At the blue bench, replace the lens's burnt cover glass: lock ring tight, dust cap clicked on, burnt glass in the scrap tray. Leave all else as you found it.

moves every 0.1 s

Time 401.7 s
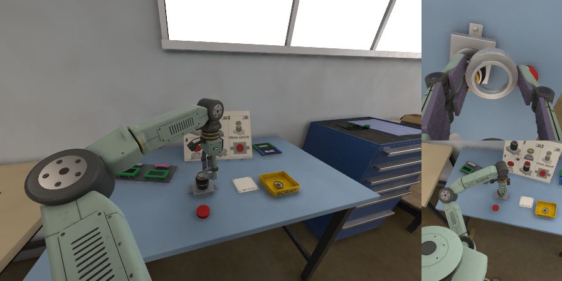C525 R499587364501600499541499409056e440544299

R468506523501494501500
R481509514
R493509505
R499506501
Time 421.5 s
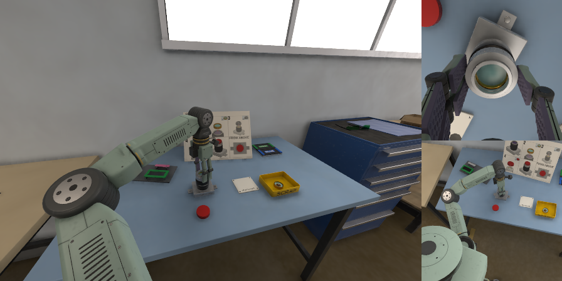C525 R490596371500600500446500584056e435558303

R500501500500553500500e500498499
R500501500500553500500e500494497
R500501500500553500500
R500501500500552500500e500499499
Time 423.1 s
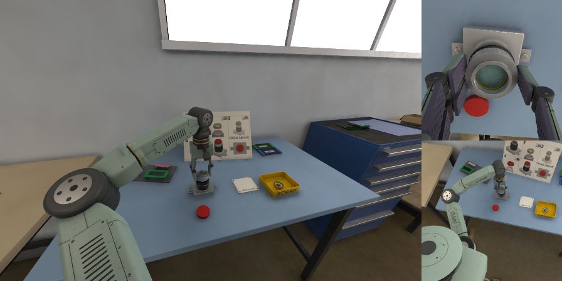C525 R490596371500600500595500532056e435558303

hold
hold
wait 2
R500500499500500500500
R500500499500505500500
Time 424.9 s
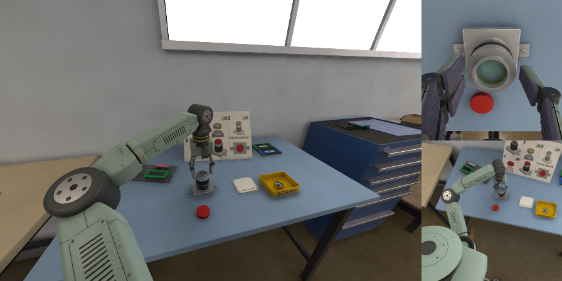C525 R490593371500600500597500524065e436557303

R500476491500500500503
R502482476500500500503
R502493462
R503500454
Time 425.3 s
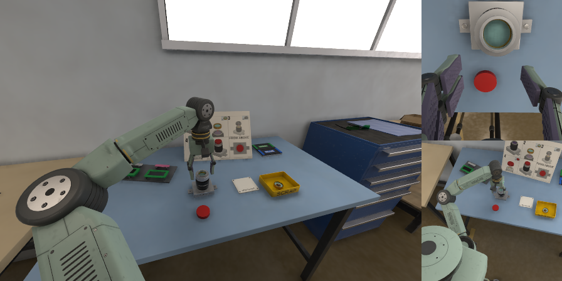C525 R491586359500600501597500524068e433554298

R503507454
R503520460
R502534467
R501543479
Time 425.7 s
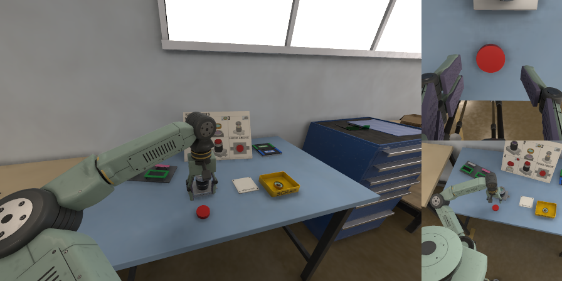C525 R492596343500600501597500524068e425558289

R501544489
R501534495e494515498
R500523498e497509499
R500511500e499504500
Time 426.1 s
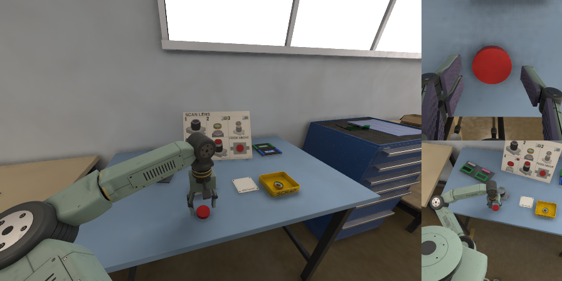C525 R492609341500600500597500524068e421564287

hold
hold
hold
R500505500
R500510500
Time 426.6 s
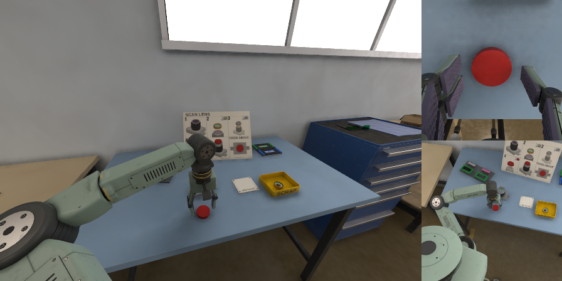C525 R492610341500600500597500524068e421565287

R500511499
R500509499
hold
hold
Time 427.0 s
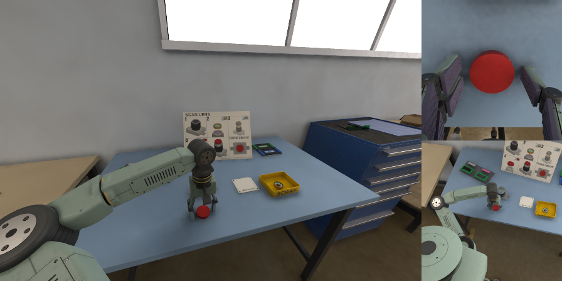C525 R492614341500600500597500524068e421567287

R500500500500500500473
hold
hold
hold
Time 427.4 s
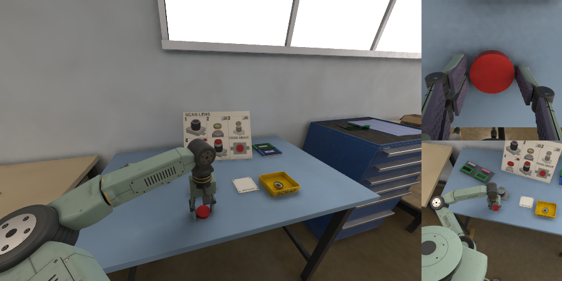C525 R492614341500600500597500524052e421567287

hold
hold
hold
hold
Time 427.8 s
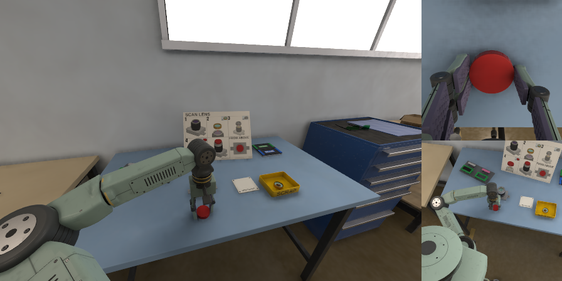C525 R492614341500600500597500524049e421567287

hold
hold
R500490501
R500478501501500500500
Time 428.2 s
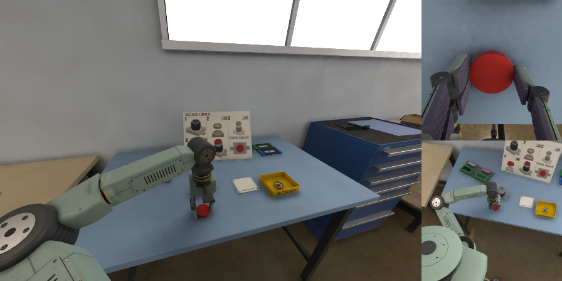C525 R492612341500600500597500524049e421566287

R500462503503500501500
R499451507505500502500
R499448516506500502500
R499454526505500501500
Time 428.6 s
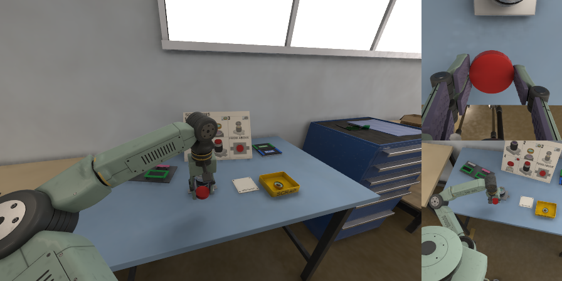C525 R492591346498600508597500524049e424557287

R498468539505500501500
R497484549506500502500
R497497549505500502500
R498505542504500501500
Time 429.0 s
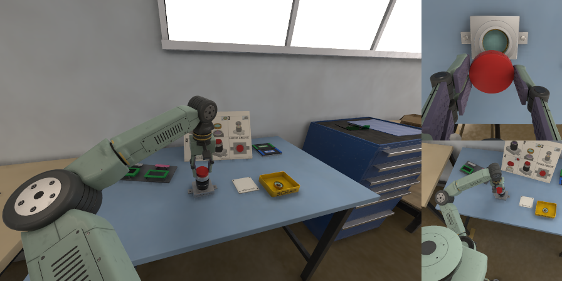C525 R491585365496599513597500524049e431553295

R498509525
R499509511
R499506502
hold
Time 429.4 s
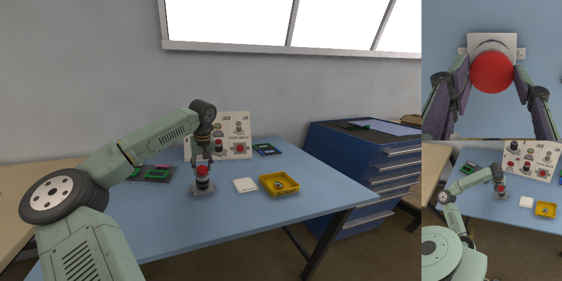C525 R490588369496599515597500524049e433554298

R500501500
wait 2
R500502500
R500504500
R500505501
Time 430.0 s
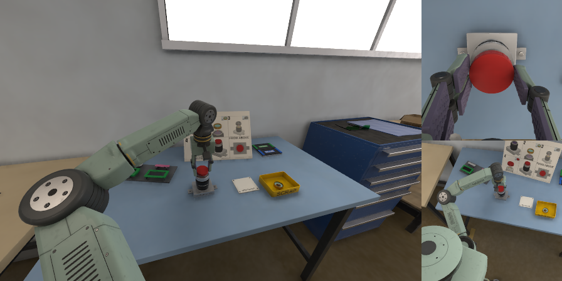C525 R491588369496599515597500524049e433555298

R500504501
R500504500
R500503501
R500503502
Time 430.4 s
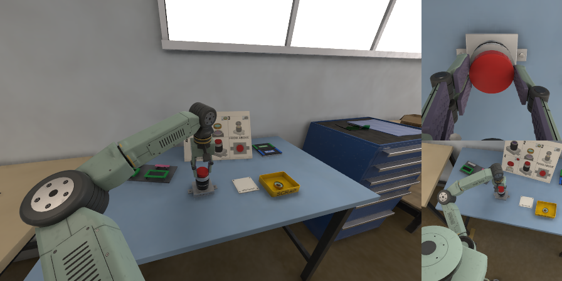C525 R491590370496599515597500524049e432556298

R500502502499501500500
R499502501496501499500
R499502502492500498500
R500503502491500498500
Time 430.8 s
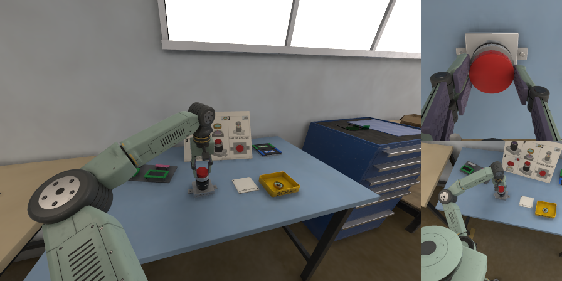C525 R490591370498600509597500523049e434556301

R500503502492500498500
R500503501495500499500
R500505500
R500506500499500500500
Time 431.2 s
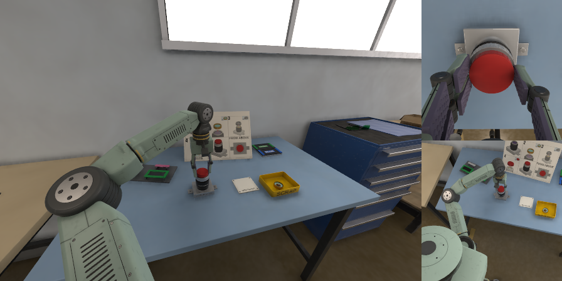C525 R490591371500600501597500523049e436557304

R500507500
hold
hold
R500503500
R500501500
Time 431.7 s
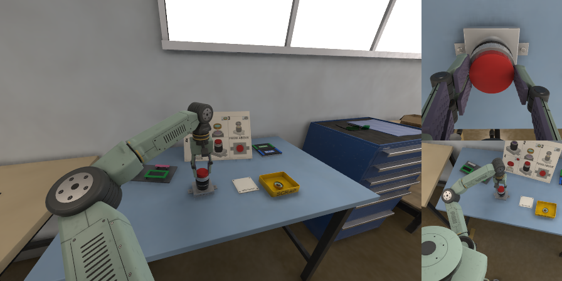C525 R490592371500600500597500523049e436557304

R500499500
R500498500
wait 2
R500499500
R500500500500500500510
R500500500500500500509
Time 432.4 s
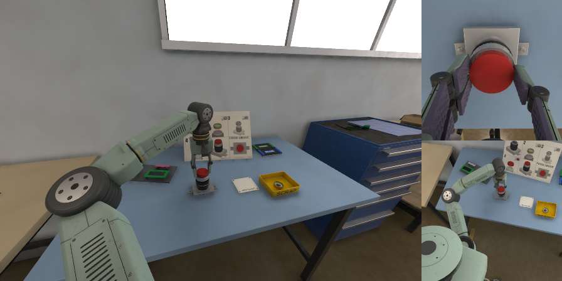C525 R490591371500600500597500523049e436557303

hold
hold
R500499500500500500531
R500491500
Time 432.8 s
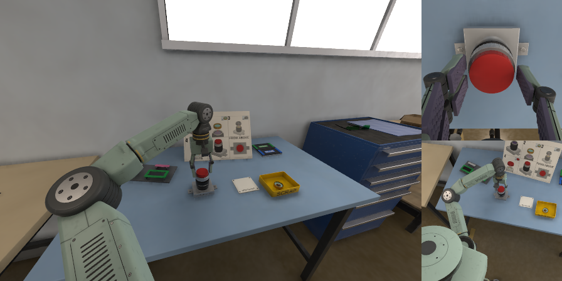C525 R490591371500600500597500523058e436557303

R500483500501500500500
R498479499507500501500
R495479498513500501500
R490482496517500501500
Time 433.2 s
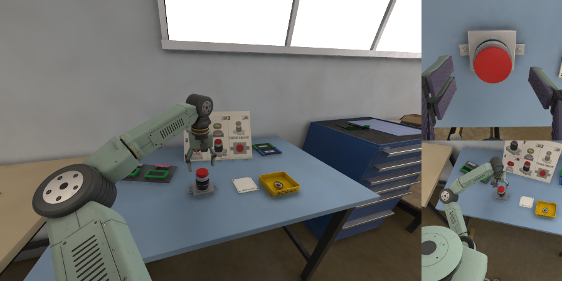C525 R489583370499599510597499523089e435553300

R486486494519500500500
R483489493520500500500
R483491492519500501500
R483492492518500501500
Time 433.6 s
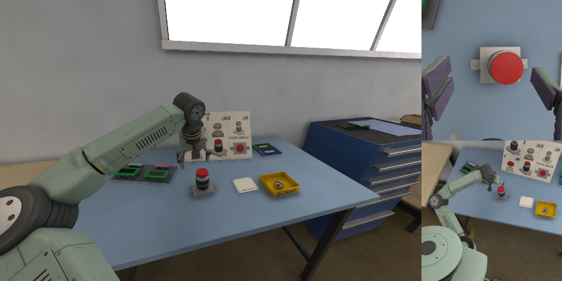C525 R483578367498592538597493522089e424554285

R482493492519500501500
R481494492519500501500
R482494492519500501500
R482494492519500501500
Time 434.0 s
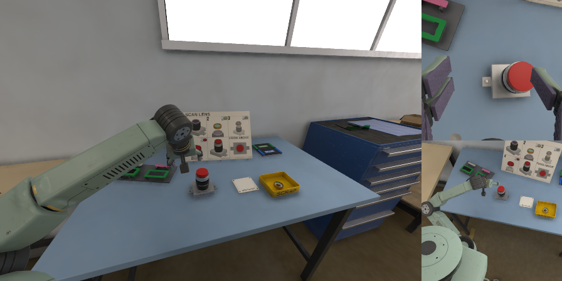C525 R475575364496578563598489519089e415562270

R482494492518500501500
R483495492517500501500
R486495493515500500500
R492497496509500500500
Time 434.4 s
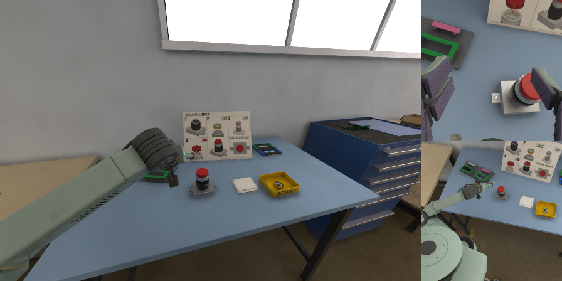C525 R468573361496560580598486516089e409572256

hold
R500500500
hold
hold
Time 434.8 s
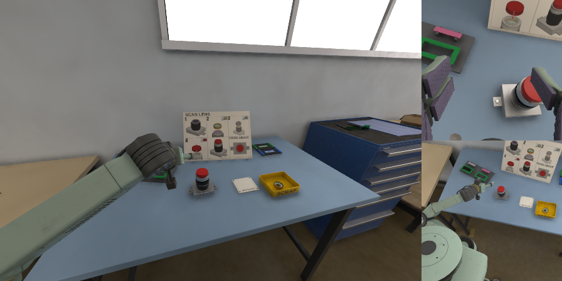C525 R467572360496557582598485516089e409574255

hold
hold
hold
hold
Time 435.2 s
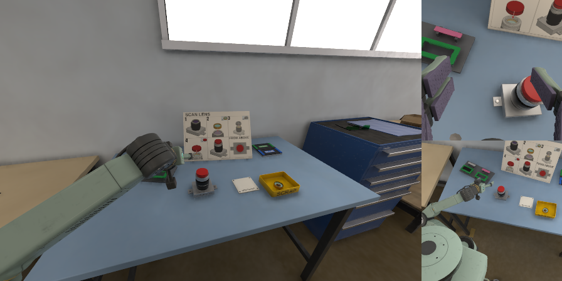C525 R467572360496558582598485516089e409574255

done
